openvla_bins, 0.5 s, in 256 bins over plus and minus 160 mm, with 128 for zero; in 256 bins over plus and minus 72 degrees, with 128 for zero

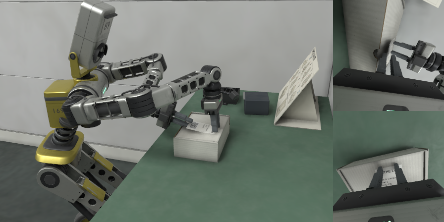R 189 60 1304, 14 93 35, -33 38 -86, 32. L 88 46 1339, 91 37 -18, 25 -85 -47, 12. Base. Camera 661, -4 -92 -39

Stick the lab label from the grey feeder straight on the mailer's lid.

128 128 128 128 128 128 74 112 114 134 131 121 147 58 128 128 128
